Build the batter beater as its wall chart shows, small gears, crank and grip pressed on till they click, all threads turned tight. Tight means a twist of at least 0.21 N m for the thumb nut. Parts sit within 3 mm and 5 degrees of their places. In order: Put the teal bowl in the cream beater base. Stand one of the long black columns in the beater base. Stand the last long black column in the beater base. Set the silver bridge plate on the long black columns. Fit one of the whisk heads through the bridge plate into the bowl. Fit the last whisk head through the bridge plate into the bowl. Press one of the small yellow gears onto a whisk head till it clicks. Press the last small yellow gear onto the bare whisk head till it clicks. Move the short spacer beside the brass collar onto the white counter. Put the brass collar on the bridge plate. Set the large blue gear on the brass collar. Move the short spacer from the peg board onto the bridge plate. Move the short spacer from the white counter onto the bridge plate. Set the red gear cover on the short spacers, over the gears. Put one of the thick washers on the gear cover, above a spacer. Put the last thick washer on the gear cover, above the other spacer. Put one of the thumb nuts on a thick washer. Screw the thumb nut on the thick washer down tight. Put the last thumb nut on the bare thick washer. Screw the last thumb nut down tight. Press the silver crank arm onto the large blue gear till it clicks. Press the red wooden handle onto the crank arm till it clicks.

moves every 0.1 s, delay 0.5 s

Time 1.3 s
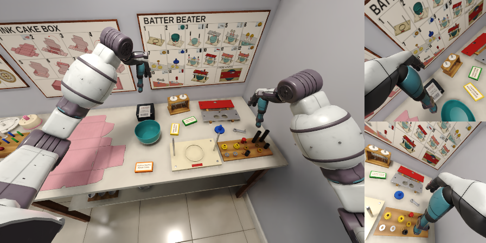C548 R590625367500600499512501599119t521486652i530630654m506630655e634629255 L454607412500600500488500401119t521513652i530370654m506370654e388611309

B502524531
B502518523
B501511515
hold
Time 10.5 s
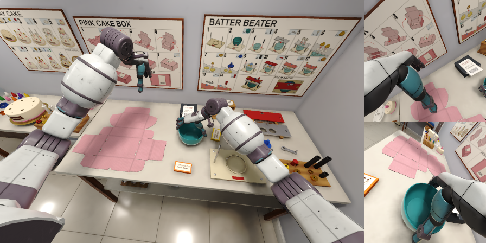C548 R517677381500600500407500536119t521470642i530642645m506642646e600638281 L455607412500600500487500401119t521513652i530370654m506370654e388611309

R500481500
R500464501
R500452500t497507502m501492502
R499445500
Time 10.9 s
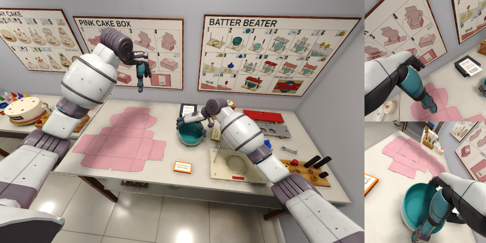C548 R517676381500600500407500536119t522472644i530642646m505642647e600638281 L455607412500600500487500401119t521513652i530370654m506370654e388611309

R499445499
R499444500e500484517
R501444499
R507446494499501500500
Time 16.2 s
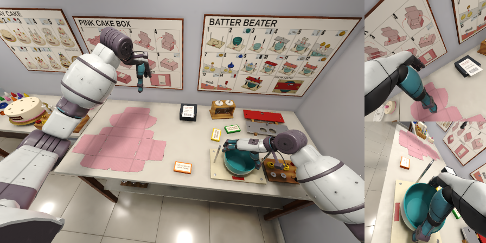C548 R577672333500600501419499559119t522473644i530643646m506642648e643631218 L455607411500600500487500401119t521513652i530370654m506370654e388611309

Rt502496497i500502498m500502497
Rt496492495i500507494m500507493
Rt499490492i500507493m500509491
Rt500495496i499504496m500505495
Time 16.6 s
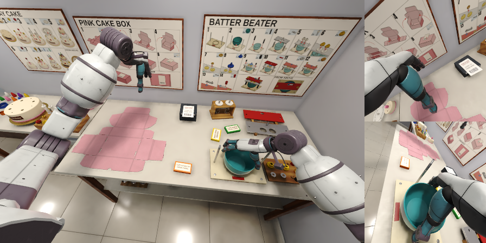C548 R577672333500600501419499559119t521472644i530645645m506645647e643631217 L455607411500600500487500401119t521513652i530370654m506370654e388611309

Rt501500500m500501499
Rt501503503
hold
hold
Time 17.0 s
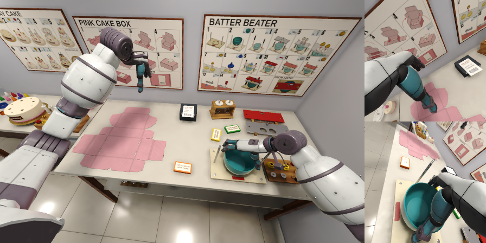C548 R577672333500600501419499559119t521465640i530649641m506649642e643631218 L455607411500600500487500401119t521513652i530370654m506370654e388611309

R500493500
R500486500
R500481501e502497503
R500482500
R500484500
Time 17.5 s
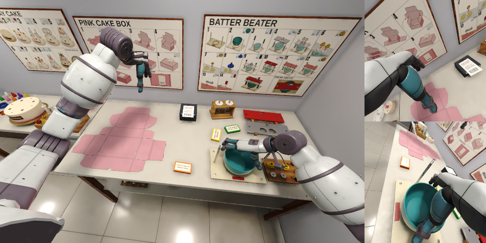C548 R577672333500600501419499559119t522464638i530652638m506652639e643631217 L455607411500600500487500401119t521513652i530370654m506370654e388611309

R500488499
R500491500
R500493501
hold
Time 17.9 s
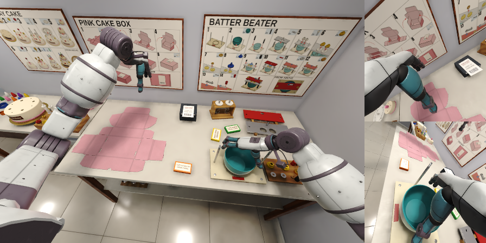C548 R577667334500600502419499559119t522464639i530652638m506652639e644629219 L455607412500600500487500401119t521513652i530370654m506370654e388611309

R500499500
hold
hold
Ri501498502m500500501
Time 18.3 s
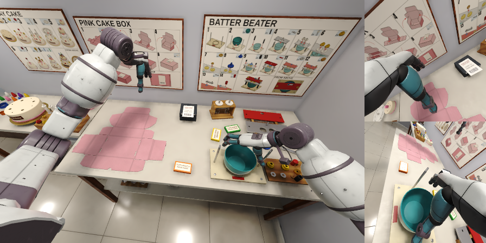C548 R577662333500600501419499559119t522464639i530652638m506652639e645628220 L455607412500600500487500401119t521513652i530370654m506370654e388611309

Rt500505504i502494506m500497503
Rt501512508i503487511m501490508
Rt499518511i503484511m503485511
Rt498517509i502484509m503485511
Rt500511505i501489505m502487507
Ri500495503
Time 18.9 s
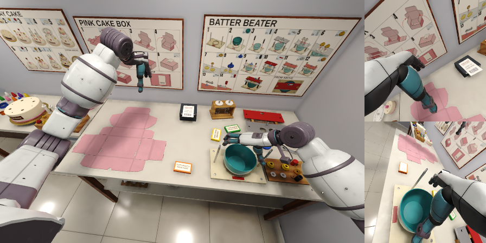C548 R577661334500600501419499559119t522465640i531650641m506651640e645628220 L455607412500600500487500401119t521513652i530370654m506370654e388611309

Rt501502501
hold
Rt500506502i500498501m500498501
R506498500500502500500t500510501i500497500m500494500
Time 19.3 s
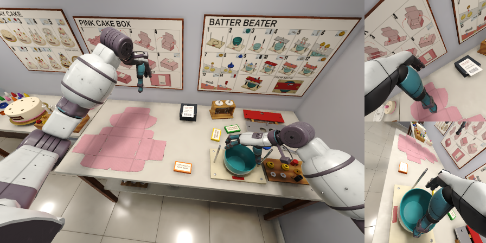C548 R577661334500600501419499559119t521484651i534631653m509634653e645628220 L455607412500600500487500401119t521513652i530370654m506370654e388611309

R513495500500503500500t500512501i500493500m500491500
R521492499500505500500t500511500i500491500m500490500
R527490499500507500500t500510500i500491500m500490500
R533489499500508500500t500510500i500490500m500489500
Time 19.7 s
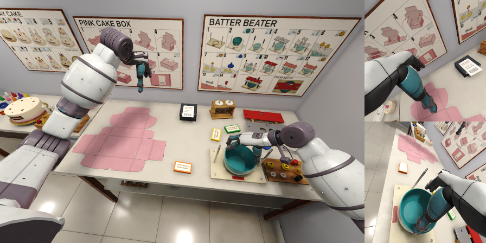C548 R577661334500600501419499559119t522487652i533628654m509630654e645628220 L455607412500600500487500401119t521513652i530370654m506370654e388611309

R537488499500508500500t500510500i500490500m500489500e512485484
R539486499500509500500t500511500i500489500m500489500e511485484
R539486499500509500500t500510500i500490500m500489500
R540486499500509500500t500509500i500489500m500489500
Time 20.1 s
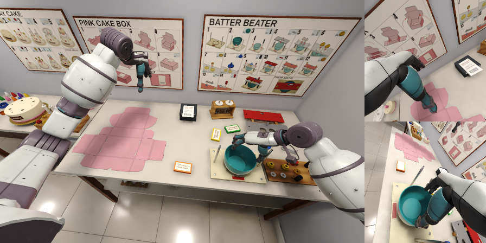C548 R585658333500600501424499565095t522502653i533618654m509618654e649624216 L455607412500600500487500401119t521513652i530370654m506370654e388611309

R540486499499510500500t500508500i500489500m500489500
R541486499499510499500t500508500i500489500m500489500
R540486499500509499500t500509500i500489500m500489500
R540486498500509500500t500509500i500489500m500490500
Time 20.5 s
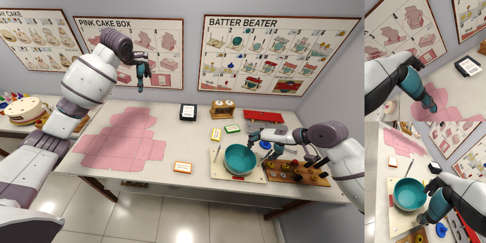C548 R601653333500600501432499574068t522515654i533604654m509604654e654618210 L455607412500600500487500401119t521513652i530370654m506370654e388611309

R540486499500509500500t500503500i500495500m500495500e504491489
R541486499500510499500t500503500i500496500m500497500e503492491
R540486499500510499500i500499500
R540486499499509499500t500507498i500496499m500497499
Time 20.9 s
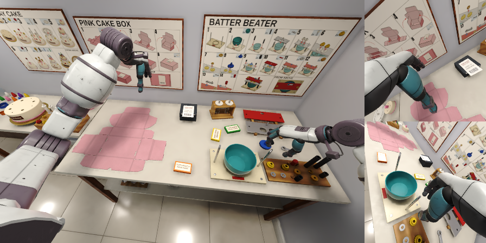C548 R618647332500600501443499582044t522525654i533590655m509590654e658610204 L455607412500600500487500401119t521513652i530370654m506370654e388611309

R540486499499509500500t500502500i500499500m500499500
R541486499500510500500
R540487499500510499500
R540489498500509499500m500501500
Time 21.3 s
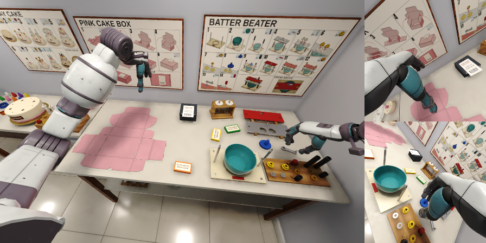C548 R635641332500600501456499590033t522530654i533584655m509584654e660607200 L455607412500600500487500401119t521513652i530370654m506370654e388611309

R540492499500509499500
R537499499499509500500
R532506499499508500500
R525515500500506499500
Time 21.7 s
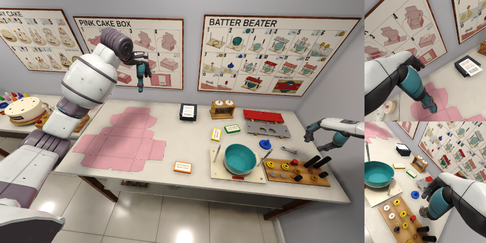C548 R652635331500600500469499595030t522532653i533583655m509583654e661604197 L455607412500600500487500401119t521513652i530370654m506370654e388611309

R519523500500504499500
R511528500500503499500
R505529500
R501529500
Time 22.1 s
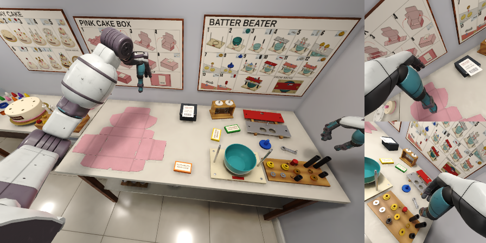C548 R668634331499600500481500598031t521532654i533583655m509584654e661602197 L455607412500600500487500401119t521513652i530370654m506370654e388611309

R500527499
R500523500
R500520500
R500515500
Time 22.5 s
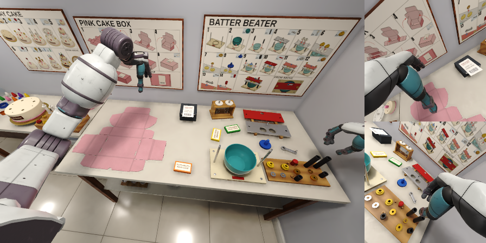C548 R673645331500600500485500599031t521532654i533583655m509584654e659606196 L455607412500600500487500401119t521513652i530370654m506370654e388611309

R500512500
R500509500
R500506500
R500503500
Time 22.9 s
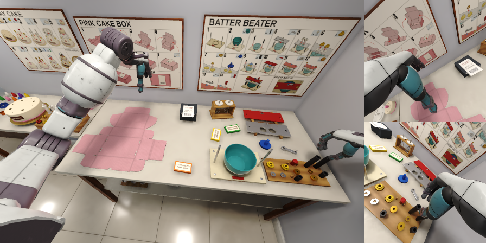C548 R674655331500600500485500599031t521532654i533583655m509584654e657610196 L455607412500600500487500401119t521513652i530370654m506370654e388611309

hold
hold
hold
hold
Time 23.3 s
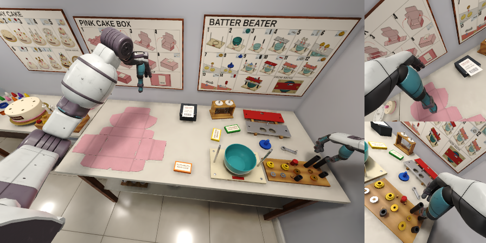C548 R674659331500600500485500599031t521532654i533583655m509584654e656612196 L455607412500600500487500401119t521513652i530370654m506370654e388611309

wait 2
R499507501
R498514501
R499518501
R500515501
R500512500
R500508500
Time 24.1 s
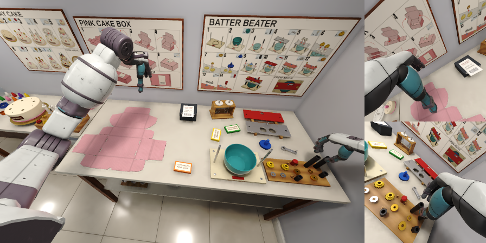C548 R674660331500600500485500599031t521532654i533583655m509584654e656612196 L455607412500600500487500401119t521513652i530370654m506370654e388611309

R500504500
hold
hold
Rt500505500i500497500m500497500
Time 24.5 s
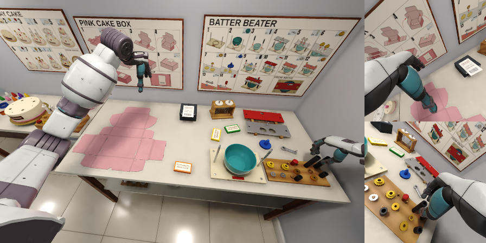C548 R673667331500600500485500599031t521532654i533583655m509584654e654615196 L455607412500600500487500401119t521513652i530370654m506370654e388611309

Rt500506500i500495500m500495500
Rt500506500
Rt500506500i500495500m500495500
Rt500505500i500495500m500495500
Rt500505500i500495500m500495500
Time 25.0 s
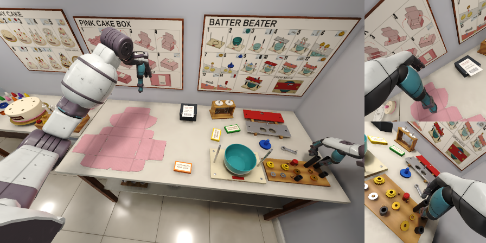C548 R673668331500600500485500599030t521532654i533583655m509584654e654615196 L455607412500600500487500401119t521513652i530370654m506370654e388611309

Rt500501500i500495500m500498500
Rt500504498i500499499m500499499
Rt500510496i500497498m500497498
Rt501515495i499495498m500494497
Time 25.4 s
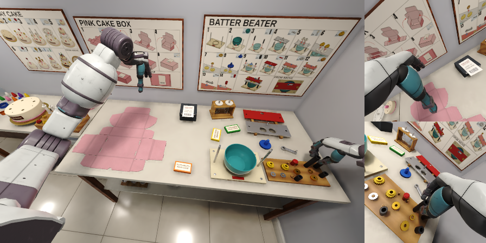C548 R673668331500600500485500599017t522540654i533577655m509577654e654615196 L455607412500600500487500401119t521513652i530370654m506370654e388611309

Rt501514496i499494498
hold
Ri499494498
hold
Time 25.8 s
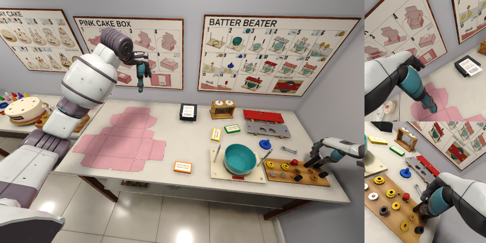C548 R673668331500600500485500599013t522541653i534574655m509575654e654615196 L455607412500600500487500401119t521513652i530370654m506370654e388611309

Rm499493497
R500495500
R500486500
R499472500
R497458500500499501500
R491451500500497501500
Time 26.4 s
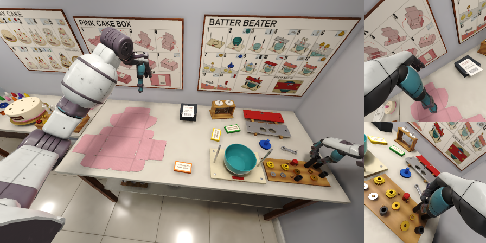C548 R673668331500600500485500599011t522544653i534574654m509575654e654615196 L455607412500600500487500401119t521513652i530370654m506370654e388611309

R481449501500493500500
R470454501500489500500
R460462502499486500500
R453470502499483501500
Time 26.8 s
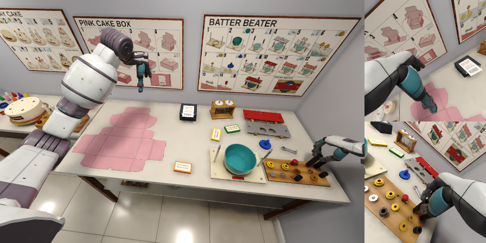C548 R673660331500600500485500599010t522544653i534574654m509575654e656611196 L455607412500600500487500401119t521513652i530370654m506370654e388611309

R450474503499481501500
R448477503500481501500
R447478503500481501500
R446479502499480501500
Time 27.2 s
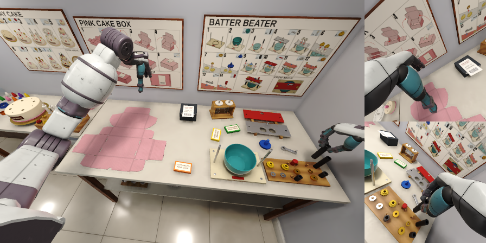C548 R664640331500600501474499596010t522544653i534574654m509575654e661604198 L455607412500600500487500401119t521513652i530370654m506370654e388611309

R446478502499480501500
R447478503500481501500
R447478503500481501500
R447478503500481501500e494510540
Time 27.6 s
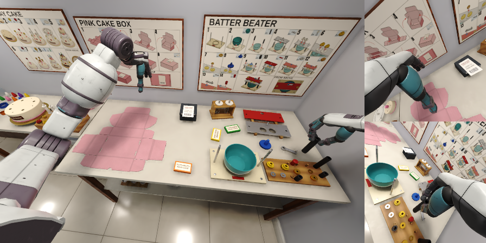C548 R642629333501600500449500586010t522544653i534574654m509575654e664599204 L455607412500600500487500401119t521513652i530370654m506370654e388611309

R446478503500480501500
R446479503499480501500
R446477503499481501500
R446477503499481501500
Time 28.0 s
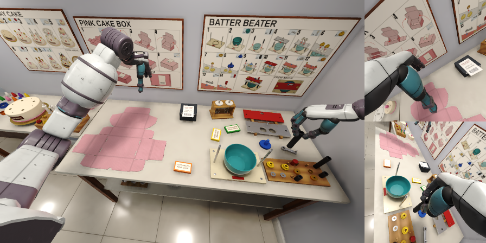C548 R620620334501600500427501569010t522544653i534574654m509575654e666596216 L455607412500600500488500401119t521513652i530370654m506370654e388611309

R446478503500481501500
R447478503500480501500
R447478503499480501500
R447479503499481501500
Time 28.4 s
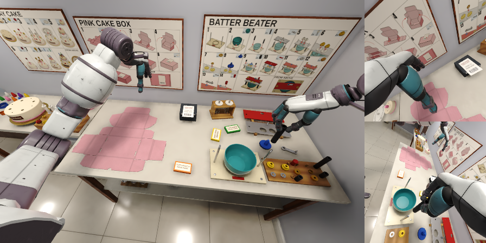C548 R598610334501600500411501545010t522544653i534574654m509575654e661601235 L455607412500600500488500401119t521513652i530370654m506370654e388611309

R447482503500481500500
R451494503500483500500e477494542
R460511502500486501500e484497525
R474526501499490501500e489508509
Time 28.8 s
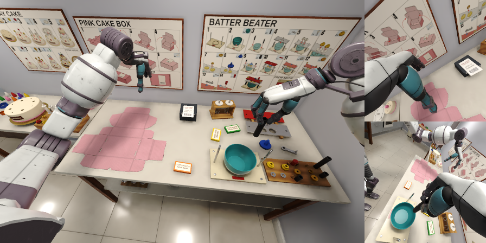C548 R575601336500600500402500518010t522544653i534574654m509575654e651604258 L455607412500600500488500401119t521513652i530370654m506370654e388611309

R487537500500495501500
R496540500
R499537500
R500531500500500500500
